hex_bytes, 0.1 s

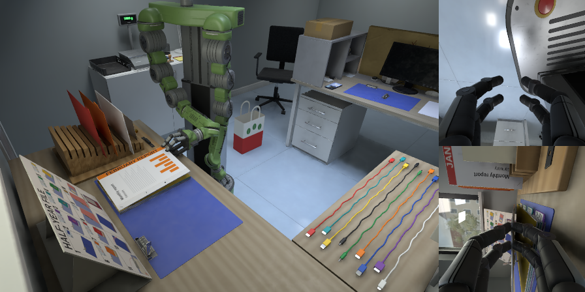R -225 660 978, -76 3 -65, -3 100 9, 0, tips 18 -6 146, 18 7 145, -18 6 145, -18 -6 146. L 34 1172 1344, 26 94 24, -71 2 70, 29, tips 18 23 146, 18 -22 147, -18 -22 147, -18 22 147. Base. Camera 1576, 1 55 84, 100 -1 0

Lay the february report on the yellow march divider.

7FC7FA8007F681F797FFF800800800800800800800800800800800800800800800800800800C45800800800800800800800800800800800800800800800
